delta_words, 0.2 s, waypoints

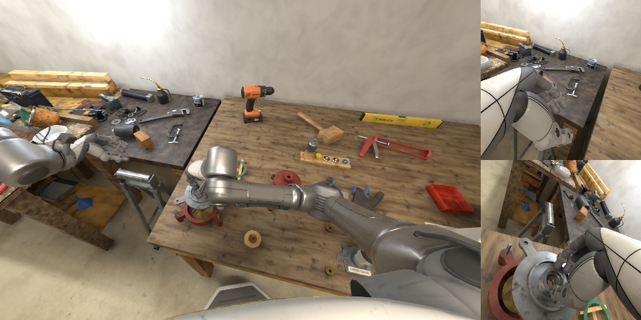R -140 542 337, 0 100 0, -78 0 62, 28, tips 15 30 133, 26 73 135, 6 76 135, -11 47 60. L -388 424 398, 54 77 35, 54 0 -84, 34, tips 14 -26 134, 26 -76 135, 7 -76 136, -11 -43 71. Base. Camera 689, 0 76 65, 100 0 0

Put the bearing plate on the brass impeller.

R left 11 down 8 near 18 tipnear 1 ccw 1 close 15t504537483i497482494m500481492r500500500 L right 0 close 1t500500500i500500500m500500500r500500499 B500500500
